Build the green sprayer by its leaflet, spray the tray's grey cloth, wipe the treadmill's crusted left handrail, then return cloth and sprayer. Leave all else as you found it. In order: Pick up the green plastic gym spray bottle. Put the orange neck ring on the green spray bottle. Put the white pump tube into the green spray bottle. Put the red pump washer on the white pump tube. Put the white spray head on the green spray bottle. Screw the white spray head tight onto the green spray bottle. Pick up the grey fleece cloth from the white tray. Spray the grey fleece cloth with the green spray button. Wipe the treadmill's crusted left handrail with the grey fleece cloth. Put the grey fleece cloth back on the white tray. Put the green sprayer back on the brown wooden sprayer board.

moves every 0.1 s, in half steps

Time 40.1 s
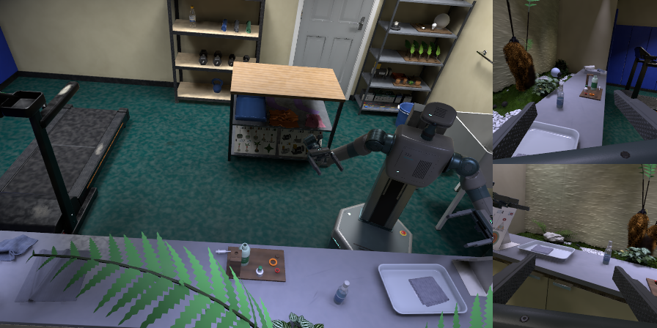C541 R639793581530507405405501470128e660853681 L753775473403507477476476594128e867836512

R502498501 L502498501
R502494501 L502494501
R502484501e500486500 L502484501e500486500
R501470503e500470500 L502470501e500472500
R501454503e500456500 L501454503e500456500
R501440503e493446500 L502440504e499444494
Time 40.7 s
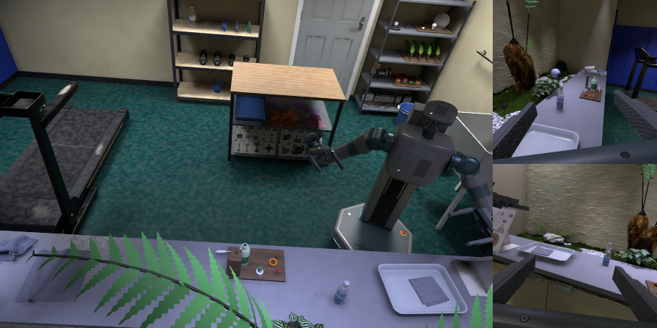C541 R639789581530507405405501470128e660849681 L753771473403507477476475594128e866832512

R502436501e491442499 L501436503e497442493
R502436501e493442500 L502436501e499442494
R502440501e497444501 L502442501e499444497
R502444501e498446499 L502444501e500446500
R502446501e500448500 L502446501e500448500
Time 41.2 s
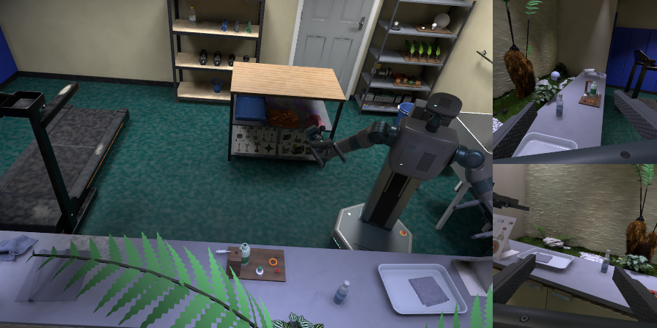C541 R639776581530507405405501470128e659837681 L753759473403507477476476594128e866820511

R502446501e501448498 L502446501e500448500
R501444503e500446500 L502444501e500448500
R501444503e500446500 L501444503e499448502
R501446503e501446498 L501444503e499448502
R502446501e503446499 L501446503e499448502
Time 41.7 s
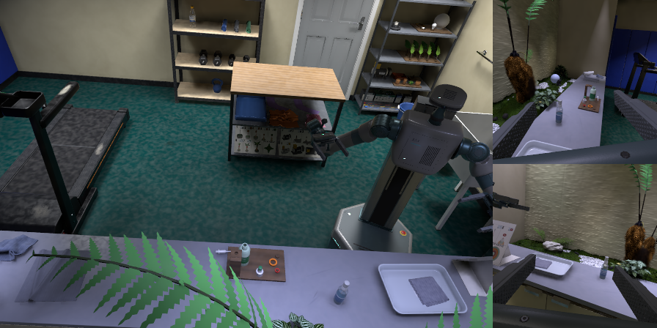C541 R639765581530507405405501470128e659826681 L753747473403507477476476594128e866809511

R502452501e507450500 L502452501e501450506
R502462501e510458499 L503462502e501460510
Le502478508
hold
hold
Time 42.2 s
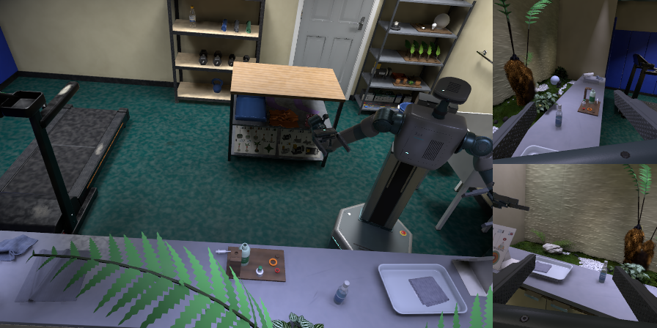C541 R639758581530507405405501470128e660818681 L753741473403507477476475594128e867802512

hold
hold
B501498501
B501494501
L499498502 B502488502
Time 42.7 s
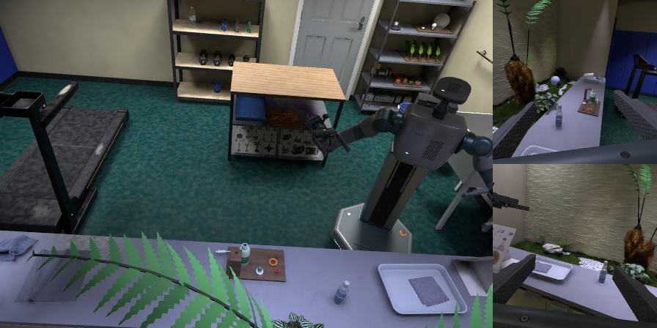C541 R638758581531507405405501469128e659818681 L753741473403507477476475594128e866802512

B504483504
B505479505
B506475506
R501498503 B507470506
B508466508
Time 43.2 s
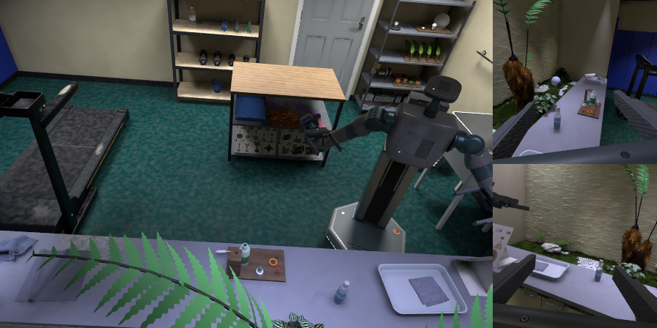C541 R627758581532507406405501468128e646818681 L744741475403507475474475594128e856802516

B509462509
B510458509
B511454510
B512450511
B513447512
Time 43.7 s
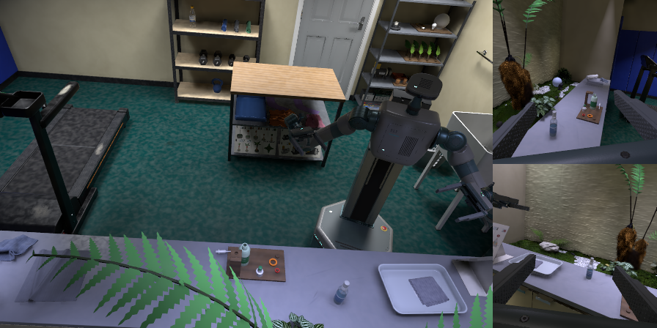C541 R605758580536507407407501464128e620818680 L725741479404507472471475593128e836802524

B514443513
B514440514
B515438514
B516436514
B516433515
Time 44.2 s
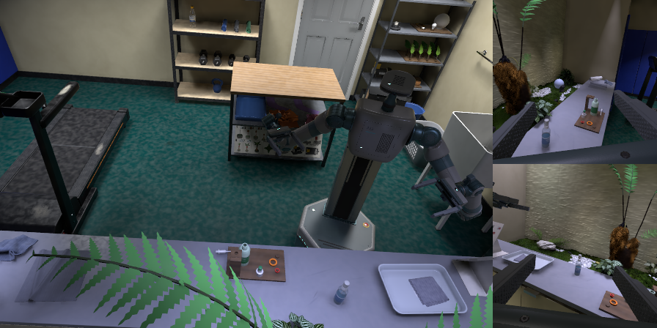C541 R575758577540507409409501460128e585818678 L700741482406507467466476591128e808802533

B516431515
B517430516
B518428516
B518427517
B518426517
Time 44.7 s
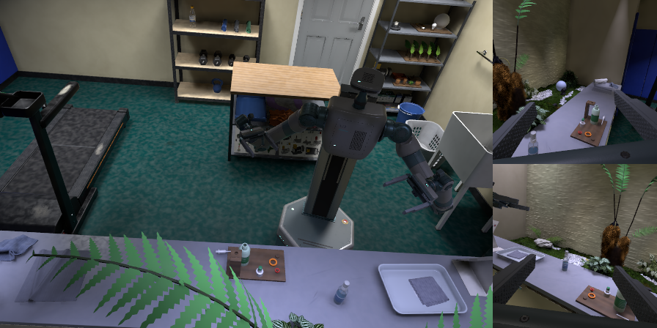C541 R539758572546507411411501454128e544818674 L670741485408507462461475589128e775802542

B518426517
B518426516
B518426516
B518426516
B518427517
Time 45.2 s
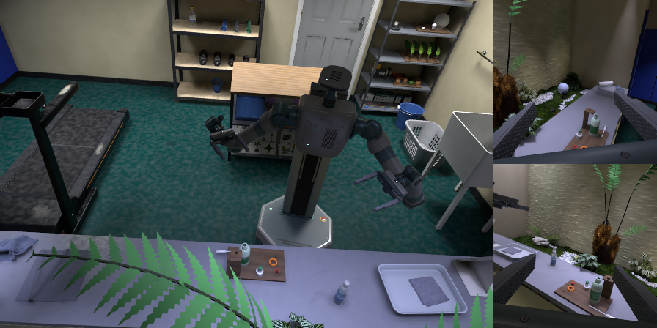C541 R503758565551507414414501449128e501818666 L638741486410507456456476586128e740802549

B518428516
B517430516
B517432515
B516433515
B516435515
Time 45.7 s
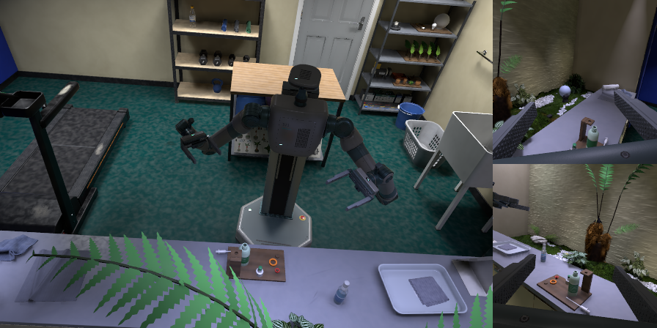C541 R469758556556507418417501444128e461818657 L609741484413507451451476583128e706802554

B515438514
B514441513
B513444513
B513447512
B512450511
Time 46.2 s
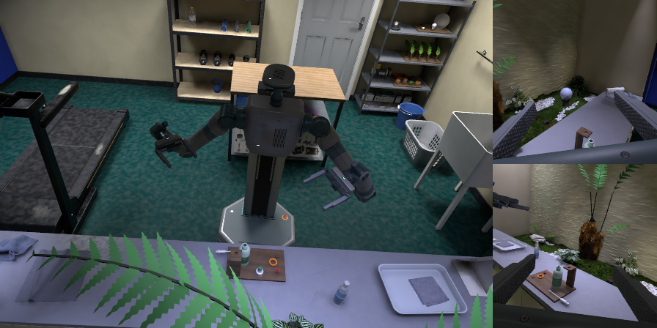C541 R440758546560507420420501440128e428818647 L584741482416507447447476581128e678802556

B511454510
B510458510
B509462509
B508466508
B507471506
